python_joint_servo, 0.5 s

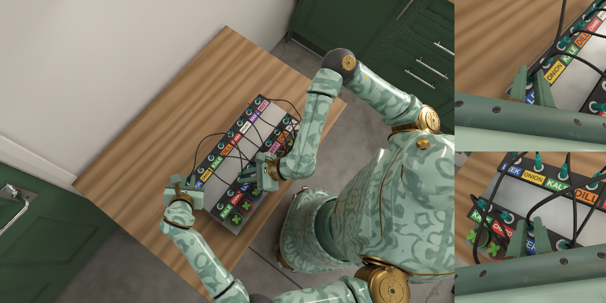R joints 126 7 -108 111 -143 76 74, 521 78 120, 65 27 -71, 39 -92 1, 12. L joints 103 38 -87 68 -76 71 -71, 674 150 120, 21 -69 -70, -95 -30 0, 12. Torso joints 226. Base. Camera 522 321 1030, 8 -32 -95, -92 -38 5
right.servo_j([2.196, 0.117, -1.888, 1.940, -2.503, 1.328, 1.284])
right.gripper.move(0.012)
left.servo_j([1.797, 0.660, -1.526, 1.179, -1.329, 1.238, -1.245])
left.gripper.move(0.012)
torso.move(0.226)
base.move(0.000, 0.000, 0.000)

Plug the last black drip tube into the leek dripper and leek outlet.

right.servo_j([2.189, 0.115, -1.892, 1.937, -2.512, 1.325, 1.288])
right.gripper.move(0.000)
left.servo_j([1.756, 0.682, -1.492, 1.198, -1.298, 1.194, -1.265])
left.gripper.move(0.000)
